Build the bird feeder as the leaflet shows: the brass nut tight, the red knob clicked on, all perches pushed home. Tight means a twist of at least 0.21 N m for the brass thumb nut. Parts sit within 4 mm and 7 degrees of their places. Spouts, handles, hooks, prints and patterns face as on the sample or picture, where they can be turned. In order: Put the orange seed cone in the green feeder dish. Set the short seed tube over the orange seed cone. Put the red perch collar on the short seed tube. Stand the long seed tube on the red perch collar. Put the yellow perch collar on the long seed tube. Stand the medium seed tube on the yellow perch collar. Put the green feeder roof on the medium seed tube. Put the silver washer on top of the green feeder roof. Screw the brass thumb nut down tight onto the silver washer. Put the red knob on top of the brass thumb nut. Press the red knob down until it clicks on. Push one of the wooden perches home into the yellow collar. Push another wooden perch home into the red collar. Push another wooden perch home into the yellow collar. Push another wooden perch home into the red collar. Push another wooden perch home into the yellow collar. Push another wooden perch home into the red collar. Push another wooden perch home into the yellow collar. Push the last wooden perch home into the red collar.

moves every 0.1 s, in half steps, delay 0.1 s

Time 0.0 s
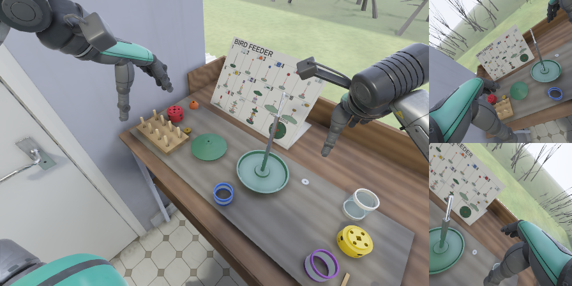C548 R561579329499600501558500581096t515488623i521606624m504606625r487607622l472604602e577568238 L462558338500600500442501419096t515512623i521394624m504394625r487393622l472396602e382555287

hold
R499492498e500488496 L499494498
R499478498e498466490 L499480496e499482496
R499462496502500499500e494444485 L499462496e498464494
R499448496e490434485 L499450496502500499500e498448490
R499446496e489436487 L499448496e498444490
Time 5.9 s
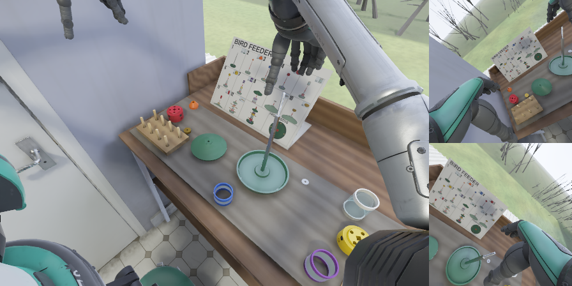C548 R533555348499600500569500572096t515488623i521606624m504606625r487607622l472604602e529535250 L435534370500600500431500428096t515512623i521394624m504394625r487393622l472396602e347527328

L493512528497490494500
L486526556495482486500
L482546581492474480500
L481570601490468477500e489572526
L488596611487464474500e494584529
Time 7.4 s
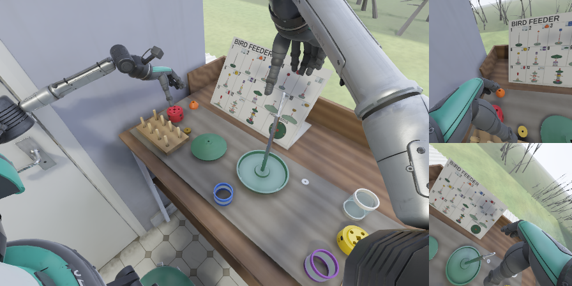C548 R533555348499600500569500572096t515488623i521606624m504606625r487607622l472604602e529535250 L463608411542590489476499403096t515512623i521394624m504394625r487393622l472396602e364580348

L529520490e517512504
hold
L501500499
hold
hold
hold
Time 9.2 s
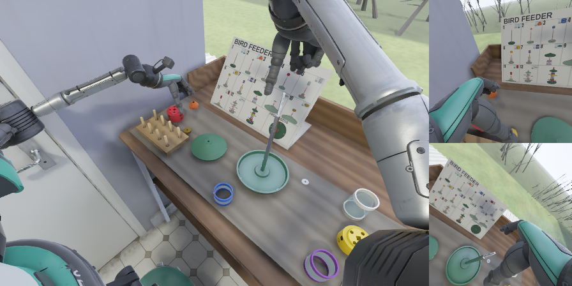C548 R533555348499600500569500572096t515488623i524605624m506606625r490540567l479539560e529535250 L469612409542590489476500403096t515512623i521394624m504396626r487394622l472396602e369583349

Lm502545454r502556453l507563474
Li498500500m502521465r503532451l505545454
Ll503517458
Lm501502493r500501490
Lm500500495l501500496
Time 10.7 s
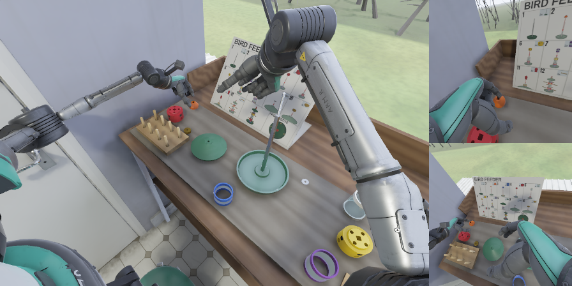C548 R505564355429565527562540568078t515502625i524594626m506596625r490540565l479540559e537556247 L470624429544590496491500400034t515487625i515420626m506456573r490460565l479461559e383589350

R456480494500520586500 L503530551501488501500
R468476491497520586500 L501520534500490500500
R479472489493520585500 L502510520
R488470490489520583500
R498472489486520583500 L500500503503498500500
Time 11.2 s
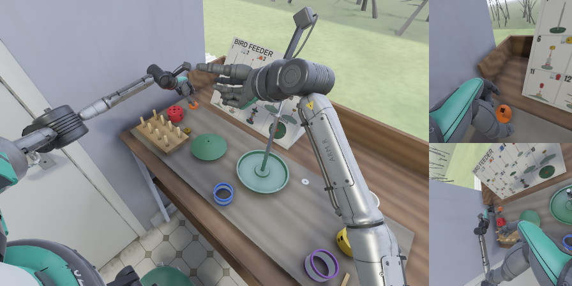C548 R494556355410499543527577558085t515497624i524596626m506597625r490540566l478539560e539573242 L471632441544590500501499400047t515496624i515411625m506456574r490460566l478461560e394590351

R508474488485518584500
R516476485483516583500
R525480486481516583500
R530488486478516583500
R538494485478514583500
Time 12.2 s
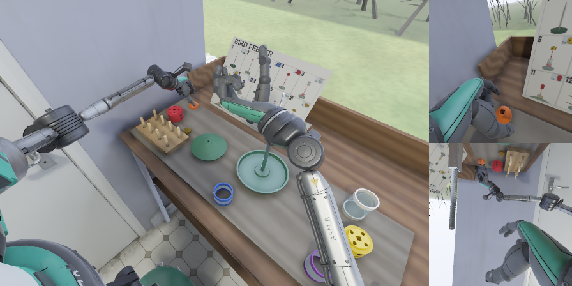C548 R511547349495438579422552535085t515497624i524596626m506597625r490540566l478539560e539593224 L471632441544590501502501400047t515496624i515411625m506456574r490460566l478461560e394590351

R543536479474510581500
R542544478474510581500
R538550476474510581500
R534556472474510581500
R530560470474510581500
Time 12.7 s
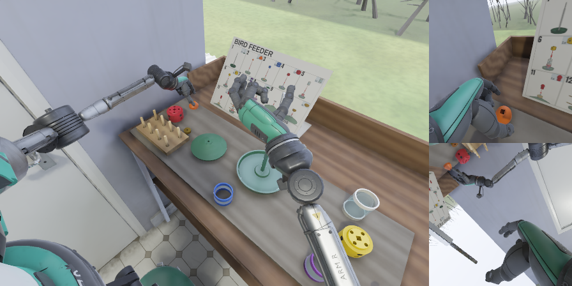C548 R524559344537472589407495537085t515497624i524596626m506597625r490540566l478539560e542590211 L471632441544590501502501400047t515496624i515411625m506456574r490460566l478461560e394590351

R523568468471510581500
R517572465471510581500
R512574462471512581500
R503578459469514579500
R495580456470514576500
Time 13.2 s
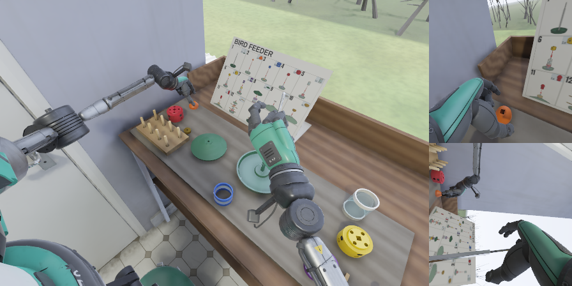C548 R530579335545528585435445553085t515497624i524596626m506597625r490540566l478539560e544584199 L471632441544590501502501400047t515496624i515411625m506456574r490460566l478461560e394590351

R488580451470516576500
R481578447467518576500
R474576442467518574500
R469574442467518571500
R463570439466520566500
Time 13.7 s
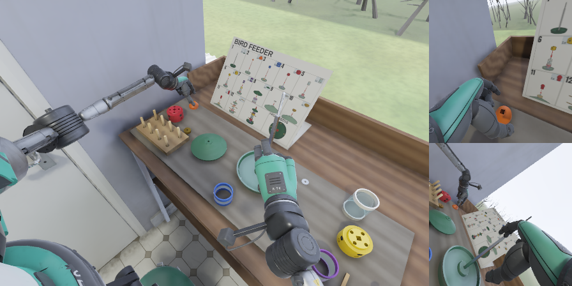C548 R526602321519574565489436576085t515497624i524596626m506597625r490540566l478539560e543581190 L471632441544590501502501400047t515496624i515411625m506456574r490460566l478461560e394590351

R459566437464520565500
R455560436463522561500
R452556433463522558500
R447550430462522553500
R452542435464520546500
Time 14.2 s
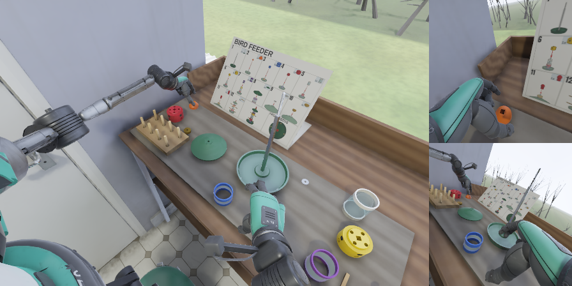C548 R513620303480590538535470589085t515497624i524596626m506597625r490540566l478539560e541579182 L471632441544590501502501400047t515496624i515411625m506456574r490460566l478461560e394590351

R464530452473514533500
R477518469483508520500e499488493
hold
hold
hold
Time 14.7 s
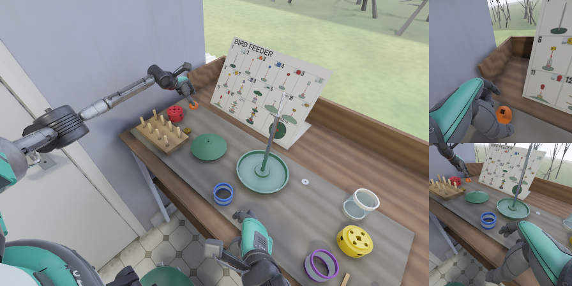C548 R504627292459588523549500587085t515497624i524596626m506597625r490540566l478539560e540577178 L471632441544590501502501400047t515496624i515411625m506456574r490460566l478461560e394590351

hold
R500498500500500500500 L497512500499500501500t499494500i500505500
L496528498
L496542498t500494500i500505500
R500500500 L496544498t500495500i500505500
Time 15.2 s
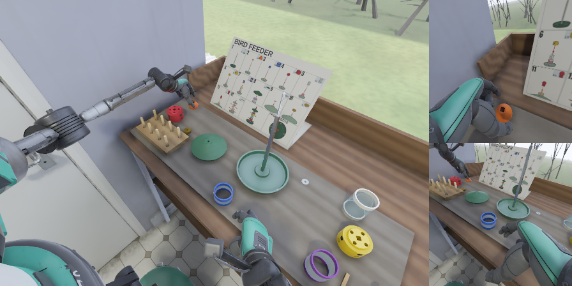C548 R504627292459588523549500587085t515497624i524596626m506597625r490540566l478539560e541577179 L471636441543590501502500400040t514491624i515415625m506456574r490460566l478461560e395591351

L497530500t501487499i501513499m500500499r500500499l501500499
L497516500499498501500t500499500i500502500m500501500r500501500l501500500
Lt501490499i501511499m500500499r500500499
L500502500500500500500t500504501i500495501m500500501r500500501
L500504500i500495500
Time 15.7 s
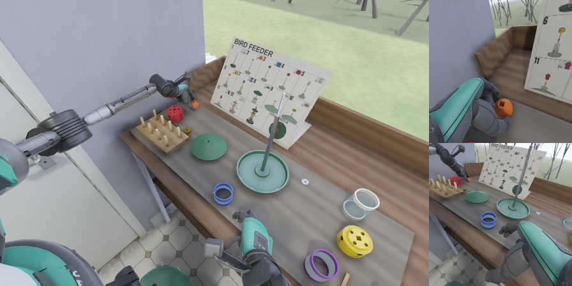C548 R504627292459588523549500587085t515497624i524596626m506597625r490540566l478539560e540577179 L470641441543590501503499400026t515482624i515425625m506457574r490460566l479461559e396593350

Lt499506500i499492500
Lt499506500
Lt499499500i500502500
L501502499t499495500i500505500
hold
L500502500i500505500
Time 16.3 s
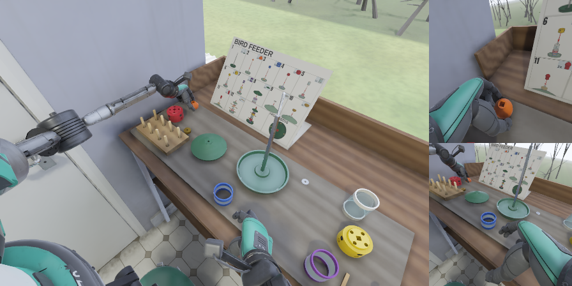C548 R504627292459588523549500587085t515497624i524596626m506597625r490540566l478539560e540577179 L470641441543590501502499400031t516485624i515421625m506456575r490460566l479461560e396593350

Lt499495500i500505500
Li500505500
hold
Lt499499500i500501500
Lt499495499i500504499m500500499r500500499
Lt500490498i501509498m500500497r500500497l500500498
Lt500487498i501511498
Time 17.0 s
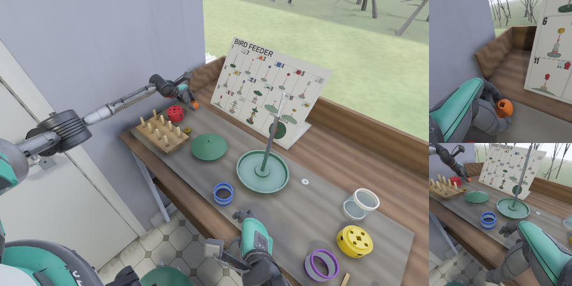C548 R504627292459588523549500587085t515497624i524596626m506597625r490540566l478539560e541577179 L470641441543590500502499400026t516482625i515426625m506457575r490460566l479461560e396593350

Lm500500497r500500497l501500497
Lt500487498m500500497r500500497
L500500500m500500497r500500497l501500497
L500494500t500488498i501510498m500500497r500500497
L503484497t500490499i501509499m500500497r500500497l500500498
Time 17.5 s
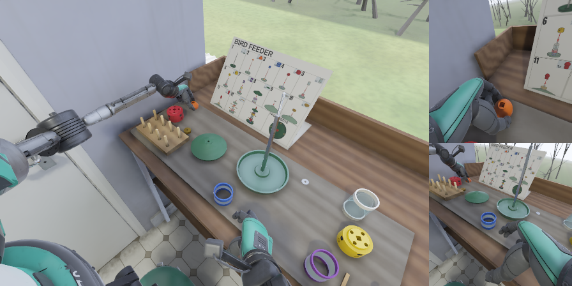C548 R504627292459588523549500587085t515497624i524596626m506597625r490540566l478539560e541577179 L470641441543590500502499400024t516481624i515427625m506456569r490460561l479461555e396593350

L509466489t500494499i501505499m500500497r500500497l500500498
L517448477500502500500t500495499i500504499m500500497r500499498l500499499
L526432463m500499499e480484508
L533422451500502500500r499498500l500499500
L538418444500504500500i501506500m500500501
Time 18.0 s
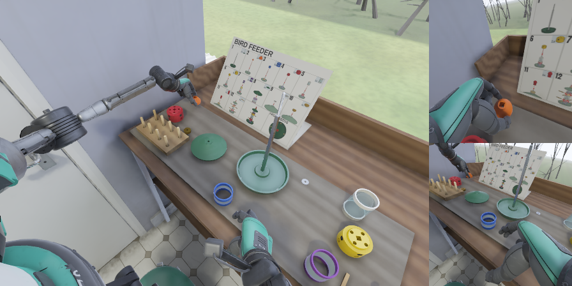C548 R504627292459588523549500587085t515497624i524596626m506597625r490540566l478539560e541577179 L474629435543590500502500400025t515481624i515427625m506456566r490459558l479460553e393591351

L541416441t500493499i501507499
L542416440497504500500t500492499i501508499m500500499r500499499
L544418438499504501500t501490499i501509499m500499498r500499498l500499499
L544416435500504500500t501489498i501510498l500499498
L544418435500504500500t501488498i501511498m500500498r500499498
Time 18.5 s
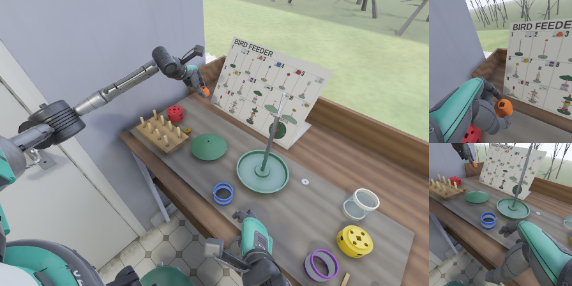C548 R504627292459588523549500587085t515497624i524596626m506597625r490540566l478539560e541577179 L486608420543590499499500400024t515480624i515427625m506455565r490458558l478459553e393587353

L543418437
L543420434499504499500e534474507
L543422434500504500500t501490498i502510498
L543422434500504500500t500494499i501506499
L544426433499504501500t500495499i501505499
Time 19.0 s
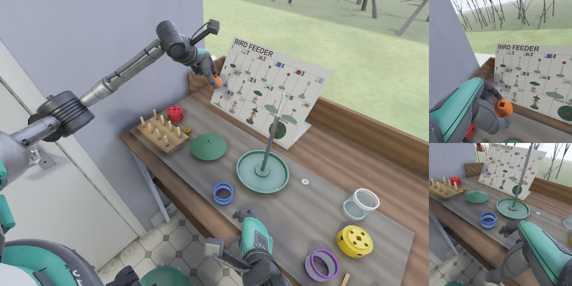C548 R504627292459588523549500587085t515497624i524596626m506597625r490540566l478539560e540577179 L497586402543590498496500400024t515481624i515427625m506456563r490457556l478458551e401582354

L546428431499504501500i500504499m500500502r500501501l501501501
L546430428500504500500r500501502l501501502
L546432426500504500500i500505499m500500503
L547436424500504500500t501493499i501507499m500500501e557464491
L550442422500504500500t501492499i501508499e557460488
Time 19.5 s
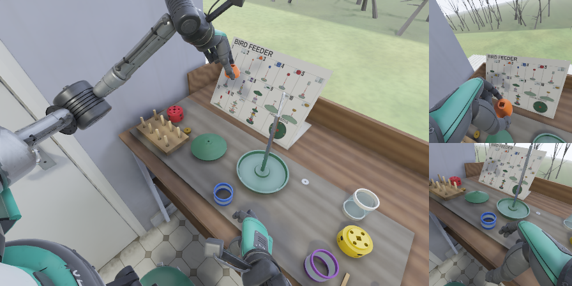C548 R504627292459588523549500587085t515497624i524596626m506597625r490540566l478539560e540577179 L509568384543590496493499400025t515481624i515427625m506456566r490458558l479459553e415575354

L553448419t501491499i501509499m500500498r500499499l500499499
L556454416499504499500t501489499i501510499r500499498
L558470415t501488498i501511498m500499498l500499498
L558484415500504500500t501492499i501508499
L553496422500504500500t500496499i500505499
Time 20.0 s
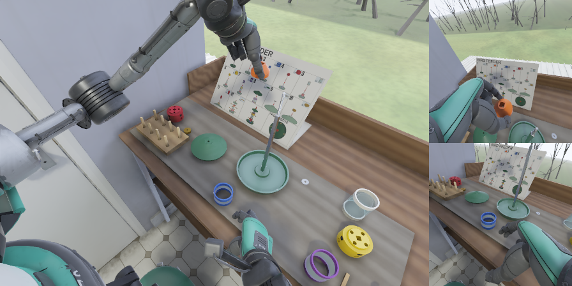C548 R504627292459588523549500587085t515497624i524596626m506597625r490540566l478539560e541577179 L524557362543590495490499401024t516480624i515427625m506455564r490457557l478458552e432566348

L547506433i501505499m500501502r500500501l500501501e538480476
L535508452t500495499r500501502l501501502e520480487
L521506470500502500500t500494499m500501502e510482493
L508504488i500504500e501492499
L502500496t500493499i500505499e497488503
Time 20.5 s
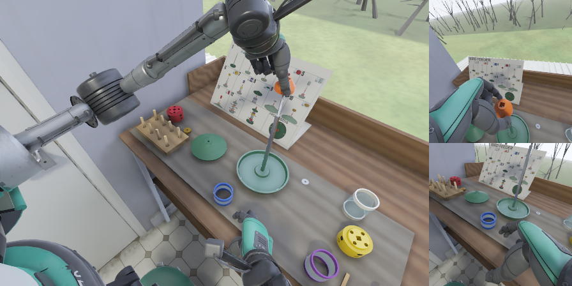C548 R504627292459588523549500587085t515497624i524596626m506597625r490540566l478539560e541577179 L534558348543590494488499401025t515481624i515427625m506456566r490458558l479459553e440562343

Lt500492499i500507499
Lt501495499i501505499
Lt501495500
Lm500500501
L500502500t500494499i500506499
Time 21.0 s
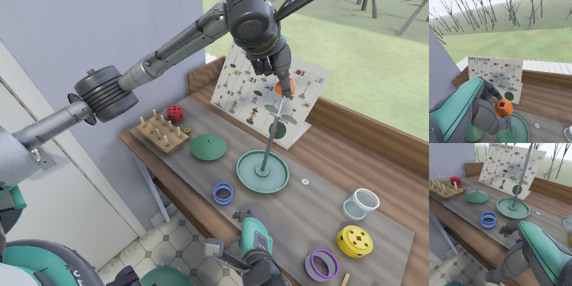C548 R504627292459588523549500587085t515497624i524596626m506597625r490540566l478539560e541577179 L534558348543590494488499401025t516481624i515427625m506456566r490458558l479459553e440560343

L499506501499500499500t500492499i500507499m500500499
L500514503497502500500t500495499i500504499m500500499
L500534503
L499554501m500500501
L500564500t500494500i501505500l500500501
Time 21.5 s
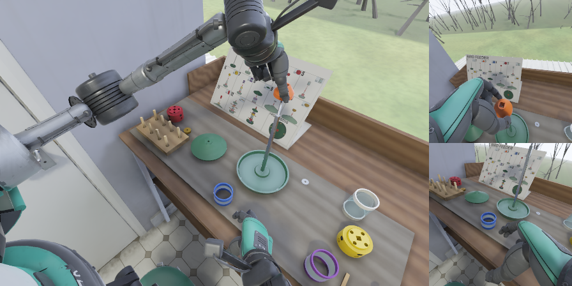C548 R504627292459588523549500587085t515497624i524596626m506597625r490540566l478539560e541577179 L534563349543590492487498401025t516481624i515427625m506456565r490458558l479459553e439563344

L500560500t500493499i501507499
L500548500t500492499i501508499m500500499l500500499
L500534500t501493499i501507499m500500498r499499499
L499528499t500495499i500505499m500500499l500500499
L499536499r499500500
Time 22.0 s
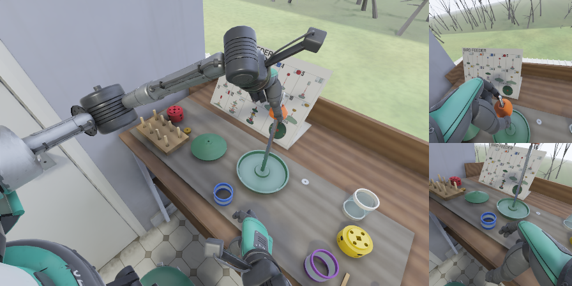C548 R504627292459588523549500587085t515497624i524596626m506597625r490540566l478539560e541577179 L534576349543590493487498401024t515481624i515427625m506456565r490458558l479459553e436571345

L500558500m500500501r500501501l500500501e483526505
L500582500t500495499i501507499e477536505
L499594499499500499500t500493499i501508499
L497600500t500492499i501509499m500500499r500499499l501499499
L499602499t500491499i501510499m500499498r500499498
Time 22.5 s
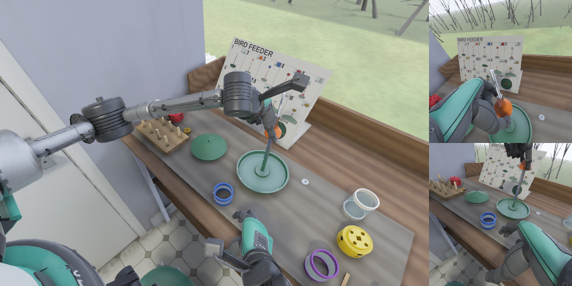C548 R504627292459588523549500587085t515497624i524596626m506597625r490540566l478539560e541577179 L534595349543590493487498401024t516480624i515426625m506456566r490459559l478459553e432579345

L499602499t500490498i501511498l500499498
L499600499t500490498i501512498m500499498r500499498e480536493
L499600499e483532494
L499596499
L499590499
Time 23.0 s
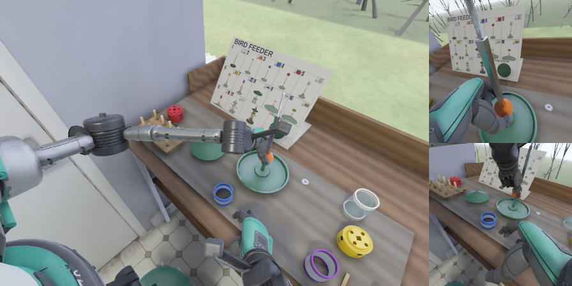C548 R504627292459588523549500587085t515497624i524596626m506597625r490540566l478539560e541577179 L534622349543590493487498401024t516479624i515426625m506455563r490457556l478458551e427590344

L499568499
L499544499
L499524499
L499510499
L499504499
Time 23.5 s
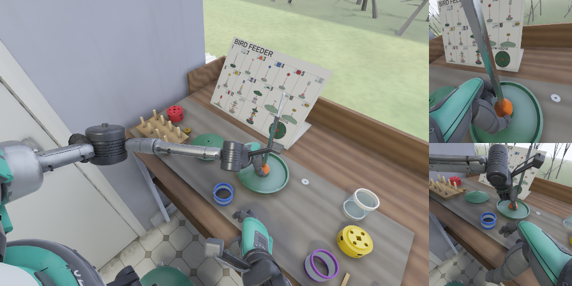C548 R504627292459588523549500587085t515497624i524596626m506597625r490540566l478539560e541577179 L534636349543590493487498401024t516479624i515426625m506455563r490457556l478458551e425597341

hold
hold
hold
R501508504 Lt500495499i501506499
R507520510 L499498499500500497500t500501500i500501500
R515536519 L499498499500500494500i500499500
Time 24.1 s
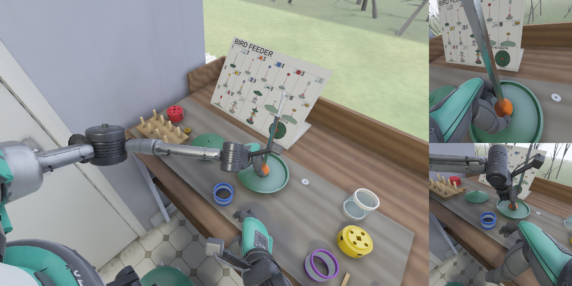C548 R505628292459588523549500587085t515497624i524596626m506597625r490540566l478539560e541578179 L534636349543590493487498401024t516480624i515426625m506455563r490457556l478458551e425597341

R523546528 L500498500500500494500t500502500i500499500
R534538534 L500498500499500496500t500502500i500498500
R544522536 L499496501t500503500i500498500
R546488536500500500500 L491490502500500500500t500508500i500492500m500501504r500502503l501502502
R539460537 L481484503501500504500t499513500i500488500m500502507r500503504l500501503
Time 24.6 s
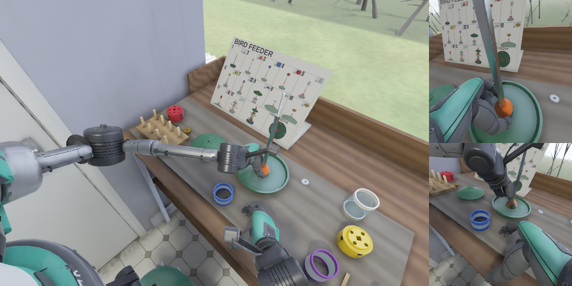C548 R513637300459588523549501587085t515497624i524596626m506597625r490540566l478539560e541583185 L533636349547588492487499401029t516483624i515422625m506455563r490457556l478458551e423598341

R518444543 L466476507500500506500t499517500i500484500m500502507r500502507l501502505e476486519
R493448552 L448468512500500506500t499519500i500483500m500501507l500500504e463484525
R466464564 L434460522501498504500t500515500i500487499r500500504e448484529
R449482568 L429454532501496501500l500500502e441482527
R443498565 L431446544500492500500i501499500m500499502r500500502e439478526
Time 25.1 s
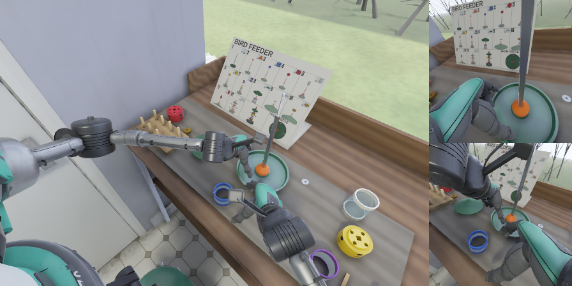C548 R512626314458588522549501587085t515497624i524596626m506597625r490540566l478539560e544583197 L521628352543590494488499401064t515507624i514400625m506457573r490460564l478460557e415595346

R448508556 L435442551500490500500r500500502e444474524
R461512538 L438442554501488499500l501500501e447474522
R476506522 L442440555501488499500e451472518
R490502509 L451444553500488497500e458474514
L458454546500490497500l500501501e466478510
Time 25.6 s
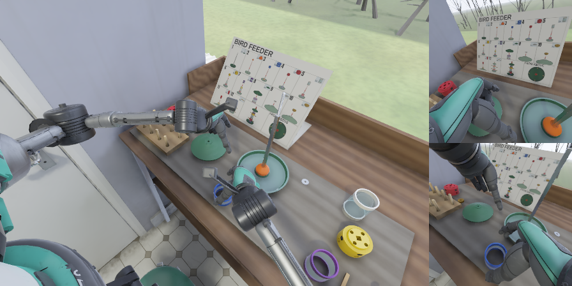C548 R502627325459588523549501587085t515497624i524596626m506597625r490540566l478539560e543589213 L505613366545589499498500400066t515508624i515399625m506456574r490460566l479460558e401589352

L469470531500492500500
R500500500 L481478520
L491490511500498500500
L497496503
hold
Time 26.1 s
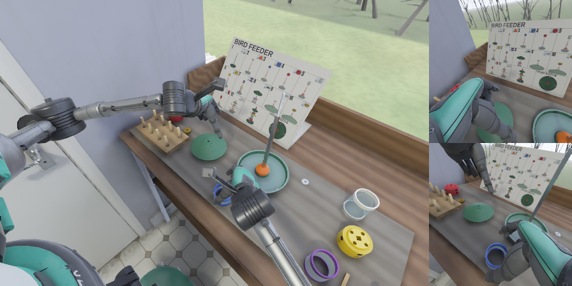C548 R502627325459588523549500587085t515497624i524596626m506597625r490540566l478539560e542590213 L499606373546589501503500400066t515508624i515399625m506456574r490460566l478461559e395585354

hold
hold
Li501499500m500501504
Lt500501499i504497499m499495522
L500500500t500503499i506496499m498477542
Lt500504499i507496499m499445544
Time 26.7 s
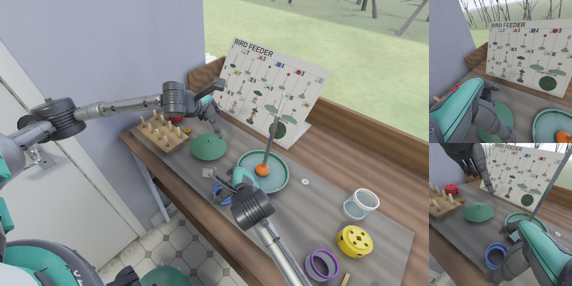C548 R502627325459588523549500587085t515497624i524596626m506597625r490540566l478539560e542590213 L499606372546589501503500400066t515508624i518399625m506456588r490460566l478461559e395585354

Lm499447528
Lm502459509
Lm502482500
hold
R500500500t500504500i500498500m500497500
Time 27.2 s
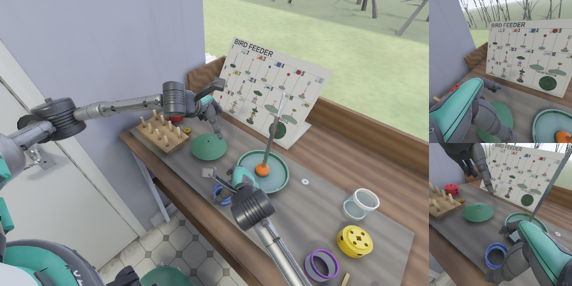C548 R502627325459588523549500587085t515497624i524596626m506597625r490540566l478539560e542590213 L499606372546589501503500400096t515512623i523397625m506395625r490460566l478461559e395585354

R500510500t500506500i500496500m500495500
R500522500t500506500
R499534499t500506500i500496500m500495500e497508497
R500538500t500506500i500496500m500495500e496508498
R501532499t500506500i500496500m500495500
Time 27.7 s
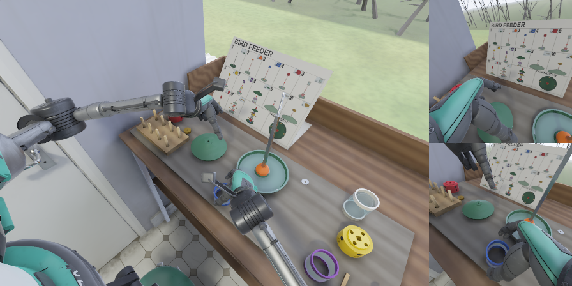C548 R502632325459588523549500587072t515504624i524591626m506591625r490540566l478539560e542591213 L499607372546589501503500400096t515512623i523397625m506394625r490460566l478461559e395585354

R500522500t500505500i500496500m500495500
R500512500t500505500i500496500m500495500
Rt500505500i500496500m500495500
Rt500505500i500496500m500495500
Rt500504500i500496500m500495500
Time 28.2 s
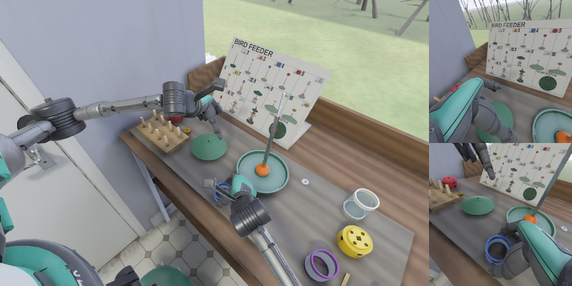C548 R502637325459588523549500587057t515512624i524585626m506583625r490540566l478539560e541592213 L499606372546589501503500400096t515512623i523397625m506394625r490460566l478461559e395585354

Rt500499500i500496500m501500500
Ri500495500
hold
Rt500504500i500499500m500498500
Rt501513499i500496499m499494499r500500498l501500498
Rt501521497i499492499m499490498r500500497
Rt501522497i499490499m500489498l501500497
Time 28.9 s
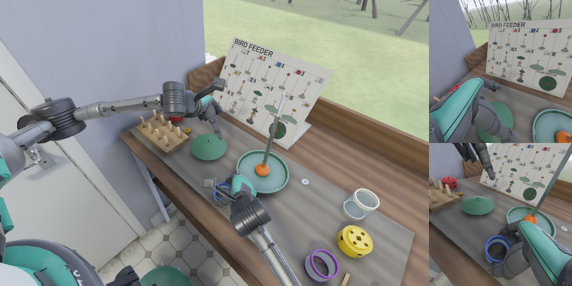C548 R502637325459588523549500587054t515513624i524581626m506581625r490540566l479539559e541592213 L499606372546589501503500400096t515512623i523397625m506394625r490460566l478461559e395585354

Rt501522497i499488499m500488498r500500497
R500498500r500500497l501500498 L499500501t500498501i500502500m500503500
R500490500t501522496r500500497l500500498 L492502510i500501500m500502500
R500480500r500500497l500500498 L482506519t500493502i500502501m500504501r500500498l500500499
R498458504 L466514537t500497501i501498499m500503500r501500500l501500500
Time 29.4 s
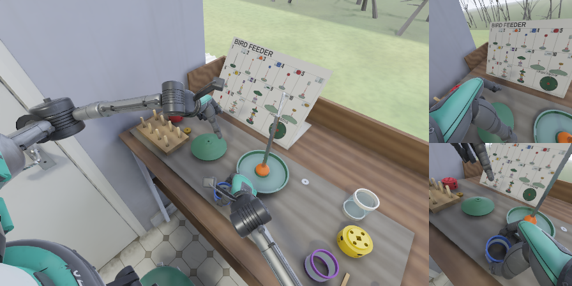C548 R502635325459588523549500587051t515514624i524580626m506580625r490540561l479540555e541592213 L498607374546589501503500400096t515511623i523401626m506396625r490460566l478461559e394585354

R497436508t502523496r500501497l500501498 L451520553t500495501m500503500r500500499
R492414512 L436524566t500501500i500498499m500501500r500500501
R494398517e513460526 L430528575e425478492
R495390518r499501498l500501498e513454532 L427530577
R496388520e511454533 L427530577
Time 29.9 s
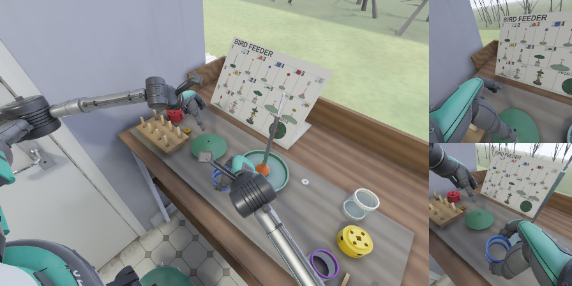C548 R501615328459588523549500587051t515514624i524580626m506580625r490541558l479541553e543586217 L483613389546589501502500400094t515508624i523399625m506398625r490460566l479461559e379582352

R501390518e507456537 L427530577
R503390521r500502499l500501499e505454536 L427528577
R509390522 L427528577
R513390523 L429528576
R516394523 L436526569
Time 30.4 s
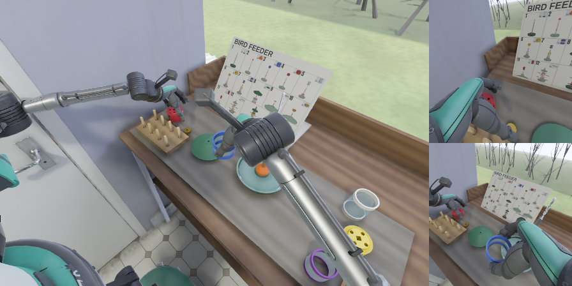C548 R502586333459588523549500587051t515514624i524580626m506580625r490543556l478542551e545574226 L464621410546589501502500400095t515508624i523399625m506398625r490460566l479461559e365576349

R520396525501500501500 L445522561
R526398525 L460516545
R534400526 L473510527
R543406526e487444531 L488504511
R550416525 L497500503
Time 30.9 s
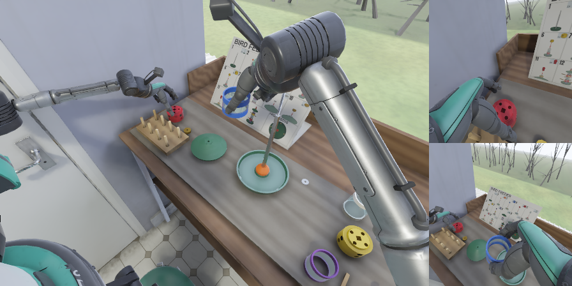C548 R509559340458588523548501587051t515514624i524580626m506580625r490543556l478542551e543561236 L452625422546589501502500400095t515508624i523398625m506398625r490460566l479461559e361575347

R563434524
R573460523
R580494519
R577526513
R566558507
